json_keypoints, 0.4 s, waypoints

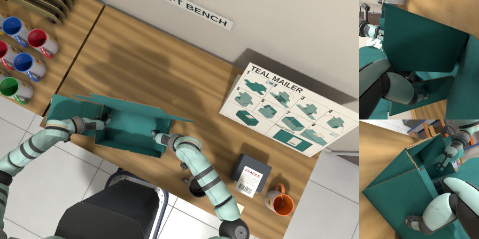R 499 -101 69, 26 6 -96, -11 99 3, 31, tips 14 22 104, 17 66 105, 2 66 104. L 502 153 63, 62 3 -78, -4 100 1, 0, tips 13 -35 104, 18 -44 105, 4 -44 105. Base. Camera 478 -182 1090, 10 4 -99, 31 -95 -1
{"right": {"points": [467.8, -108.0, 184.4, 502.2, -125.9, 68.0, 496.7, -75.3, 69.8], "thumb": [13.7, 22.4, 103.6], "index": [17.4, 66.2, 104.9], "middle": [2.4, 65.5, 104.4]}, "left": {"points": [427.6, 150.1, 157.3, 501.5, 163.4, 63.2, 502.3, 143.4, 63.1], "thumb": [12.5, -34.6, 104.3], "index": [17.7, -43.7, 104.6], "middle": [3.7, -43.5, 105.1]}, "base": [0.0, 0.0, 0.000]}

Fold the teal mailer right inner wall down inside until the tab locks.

{"right": {"points": [469.7, -107.4, 175.7, 502.5, -121.8, 59.7, 498.8, -86.2, 59.8], "thumb": [17.2, 53.6, 88.9], "index": [17.3, 41.3, 98.7], "middle": [3.5, 51.4, 101.2]}, "left": {"points": [428.6, 150.2, 157.7, 501.9, 164.0, 63.1, 502.6, 144.0, 62.9], "thumb": [12.4, -33.2, 104.4], "index": [18.0, -44.7, 104.6], "middle": [3.6, -44.6, 105.3]}}
